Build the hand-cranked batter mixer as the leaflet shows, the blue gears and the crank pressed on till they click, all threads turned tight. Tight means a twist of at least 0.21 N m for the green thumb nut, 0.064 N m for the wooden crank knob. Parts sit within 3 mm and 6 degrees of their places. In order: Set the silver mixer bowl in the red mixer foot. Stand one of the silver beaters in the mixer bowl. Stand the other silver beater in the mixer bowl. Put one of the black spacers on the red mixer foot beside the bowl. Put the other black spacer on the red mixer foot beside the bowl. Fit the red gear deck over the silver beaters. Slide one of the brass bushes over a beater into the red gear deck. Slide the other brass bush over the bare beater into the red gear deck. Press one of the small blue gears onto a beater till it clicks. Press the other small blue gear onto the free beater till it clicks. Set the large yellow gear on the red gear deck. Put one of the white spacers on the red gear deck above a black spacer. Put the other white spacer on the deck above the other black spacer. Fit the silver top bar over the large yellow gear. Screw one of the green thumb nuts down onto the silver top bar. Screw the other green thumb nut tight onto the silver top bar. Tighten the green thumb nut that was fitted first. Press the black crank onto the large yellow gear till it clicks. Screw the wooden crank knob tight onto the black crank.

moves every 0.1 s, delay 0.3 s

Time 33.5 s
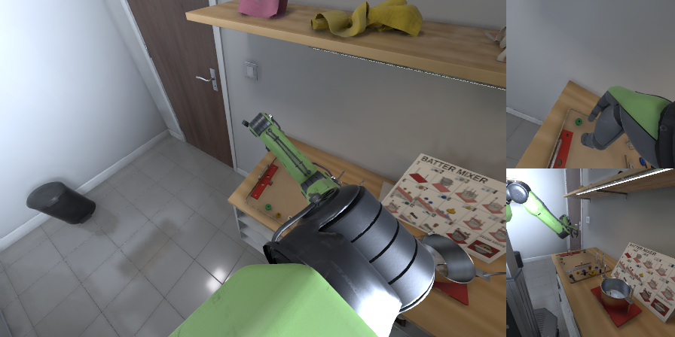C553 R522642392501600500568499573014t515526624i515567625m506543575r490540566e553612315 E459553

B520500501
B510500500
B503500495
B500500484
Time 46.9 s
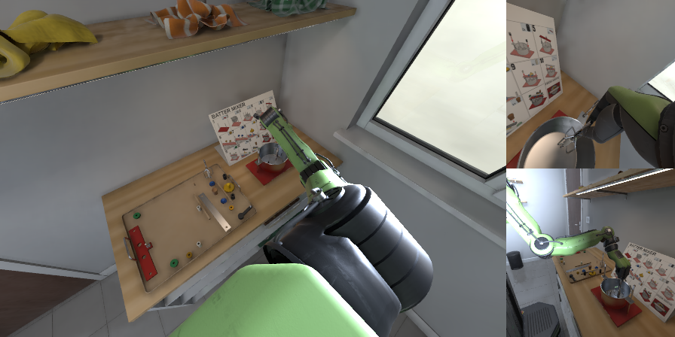C552 R534646409501600504573497568000t515538624i516557625m507544567r490542560e550606324 E459553

R500500500
R500507500500498500500
R500514500500496500500
R500518499500496500500
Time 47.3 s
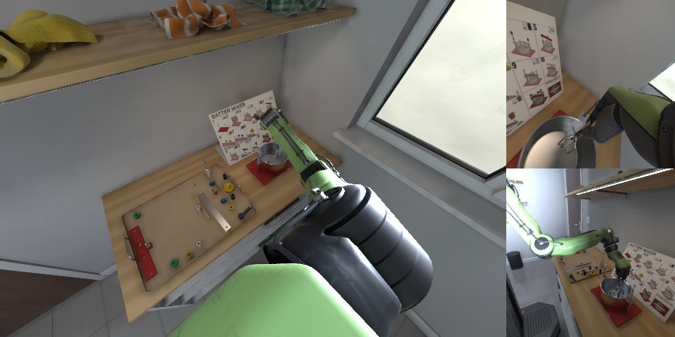C552 R534646409501600504573497569000t515538624i516557625m507544567r490542560e550607324 E459553

R500516499500496500500
R499513499500497500500
R499510499500497500500
hold
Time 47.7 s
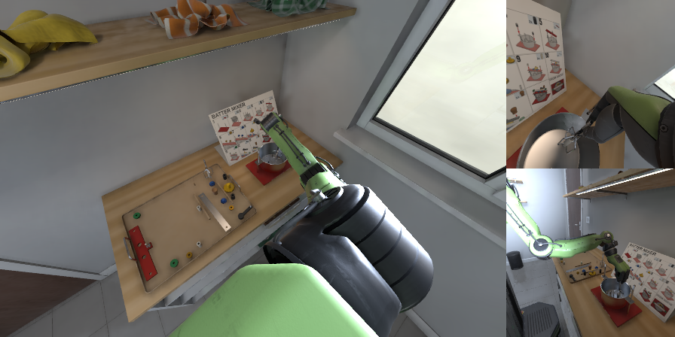C552 R534652409501600504569497572000t515538624i516557625m507544567r490542560e550608322 E459553

hold
R500500500
hold
hold
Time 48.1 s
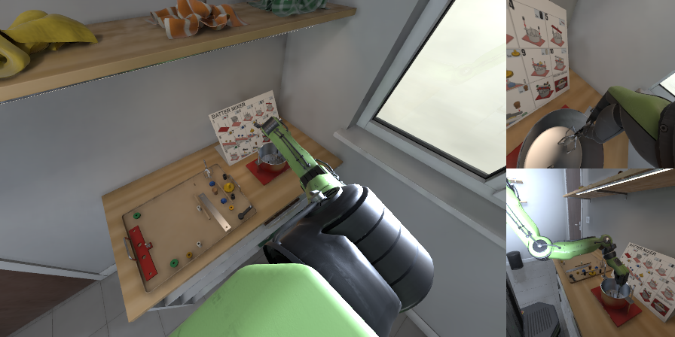C552 R534655409501600504567496574000t515538624i516557625m507544567r490542560e550609321 E459553

hold
Rt500502499i500498499
Rt500501500i500499500
Rt500498500i500501500
Rt500497500i500503500
Rt500496500i499504500
Rt500492500i499508500m500500502r500500501
Rt500492500m500499503r500499503
Rm500498504r500499504
R499494500500501500500m500499504r500499504
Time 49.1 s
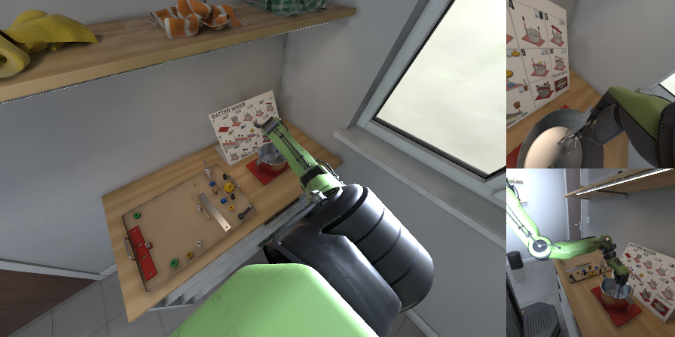C552 R534655409501600504567496574001t515535624i516559625m507544567r490542560e550609321 E459553

R497482500500502500500
R489472500499499499500t500498500i500502500r500500502
R476471497497492498500i500501500m500501502
R464477495496485499500t500499500
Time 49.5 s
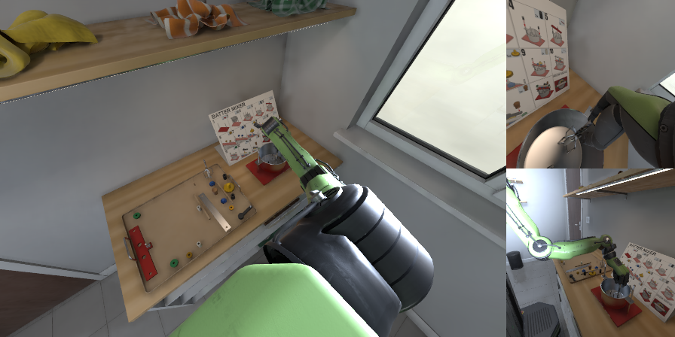C552 R533654409501600504567497574011t515528624i515566625m507543572r490540564e550609321 E459553

R457483493496482499500
R454488492497482500500
R452491490497482501500
R452493490497482502500
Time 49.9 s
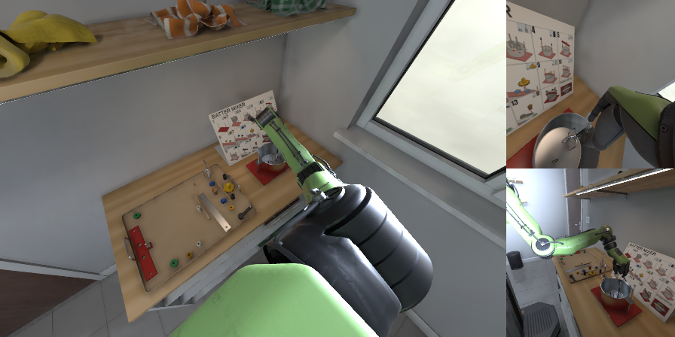C552 R525644408502600501560498580014t515526624i515567625m507544574r490540566e547608323 E459553

R451494489498481502500
R450496489499481502500
R450497488499481502500
R451498488499482502500
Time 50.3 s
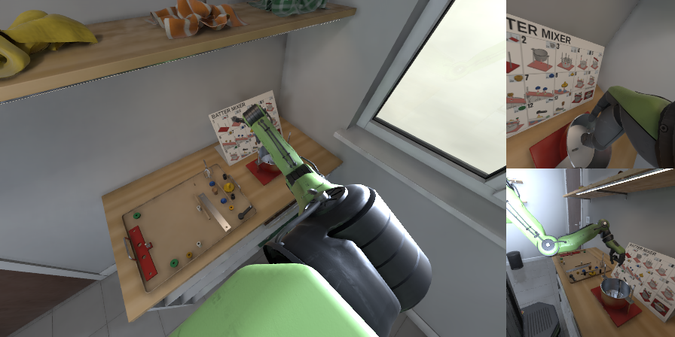C552 R507640404502600497538502593014t515526624i515567625m507544574r490540566e538610323 E459553

R451498487500482502500
R450499486500482502500
R450500485500481502500
R450501485501481502500
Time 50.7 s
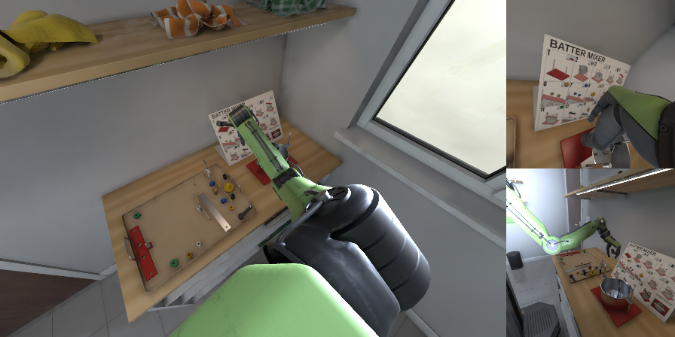C552 R487638399500600496512504599014t515526624i515567625m507544574r490540566e527613321 E459553

R450502485501482502500
R451503485502482502500
R454505484502482501500
R459507485502483500500
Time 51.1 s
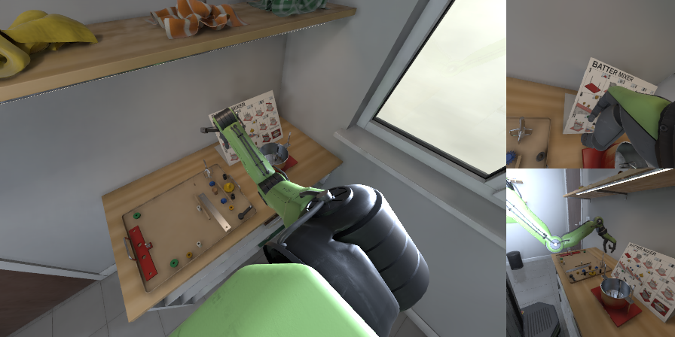C552 R467638393499600496485504599014t515526624i515567625m507544574r490540566e516615317 E459553

R465508487502485500500
R473511489502488499500
R482514492501491499500
R490515495501494499500
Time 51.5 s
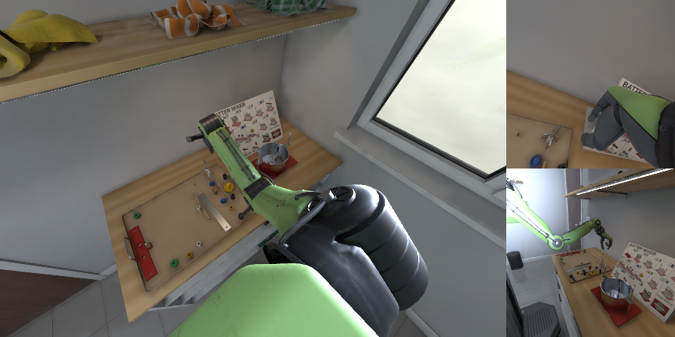C552 R449640387498600498461501592014t515526624i515567625m507544574r490540566e505615313 E459553

R496516498
R499514499
hold
hold
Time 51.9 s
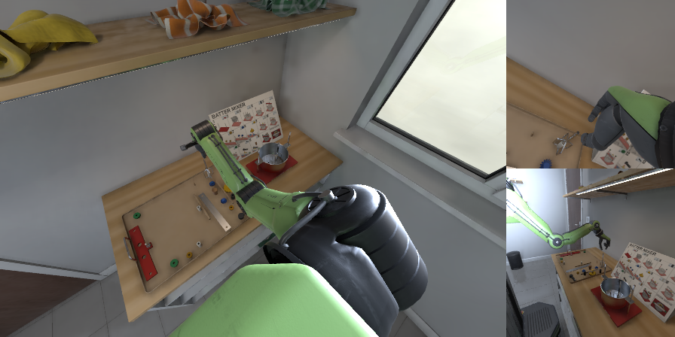C552 R440645384500600500448500586014t515526624i515567625m507544574r490540566e500615310 E459553

hold
R499508499
R499516498500499500500
R500520498
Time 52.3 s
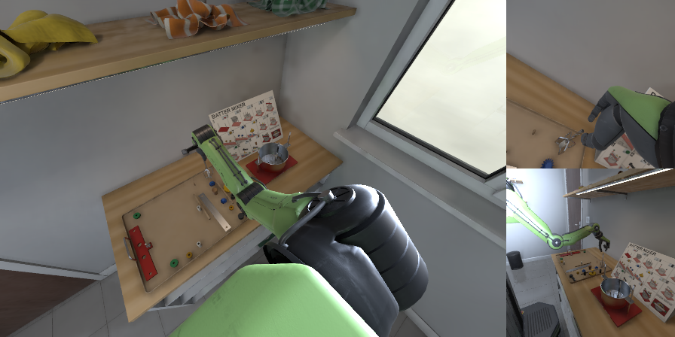C552 R440649384500600500448500585014t515526624i515567625m507544574r490540566e501616309 E459553

R500517499
R500514500
R500510500
R500505500
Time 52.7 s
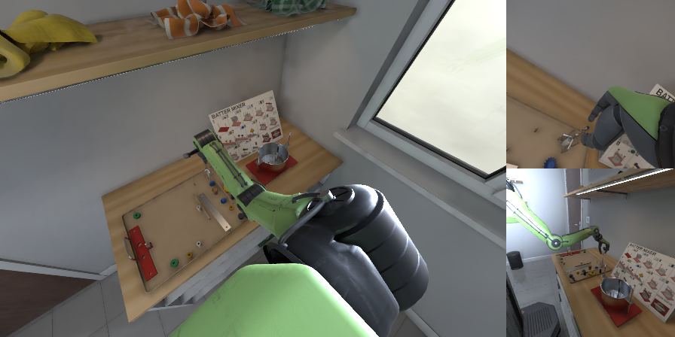C552 R440654383500600500447500585014t515526624i515567625m507544574r490540566e501617308 E459553

hold
hold
R500500500t500503500i500496500
Rt500504500
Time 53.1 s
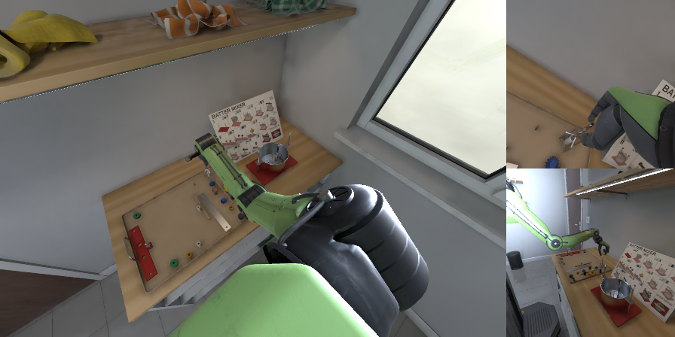C552 R440658383500600500447500585014t515526624i515567625m507544574r490540566e501617308 E459553

Rt500504500i500495500
Rt500504500i500495500
Rt500503500i500495500
Rt500503500i501495500
Rt500503500i501495500
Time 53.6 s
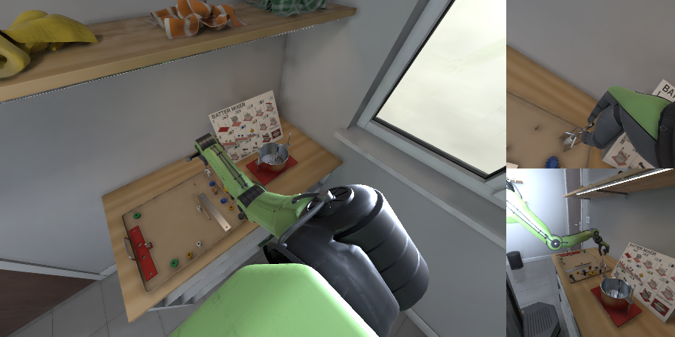C552 R440658383500600500447500585009t515530624i515563625m507544574r490540566e501617308 E459553

Rt500504500i501495500
Ri501495500
Rt500504500i500496500
Rt500503499i500496498m499500499
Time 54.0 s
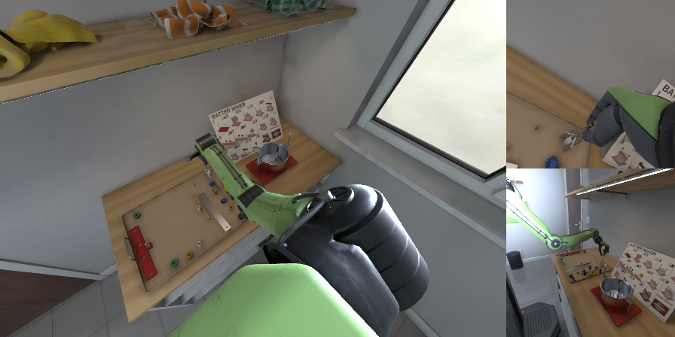C552 R440658383500600500447500585002t515533624i516557626m507544575r490540566e501617308 E459553

Rt501507497i501492496m500500497r500500497
Rt501509497i502490496
Ri501491497m500500497r500500497
Rt501510497m500500497r500500497
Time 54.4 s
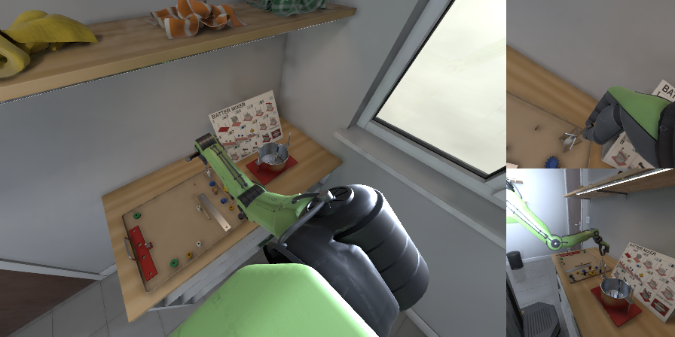C552 R440658384500600500447500585000t515535625i516555626m506544574r490540566e501617308 E459553

Rm500500497
Rm500500497r500500497
hold
R500495499m500500497r500501497e500495500
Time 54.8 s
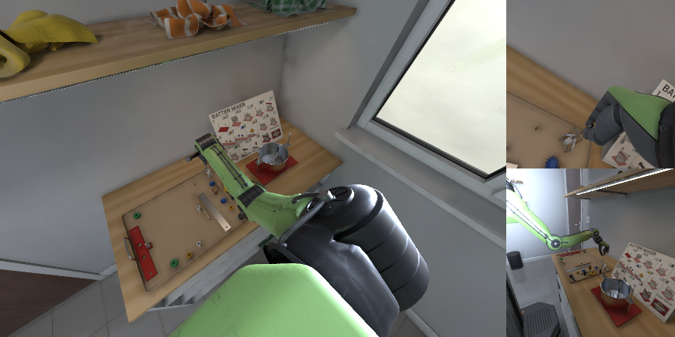C552 R440658383500600500447500585000t515535624i516554625m506544571r490541562e501617308 E459553

R500488499e500488500
R500483500e500483500
R500485500m500500497r500501498e500485500
R500492500e500492500
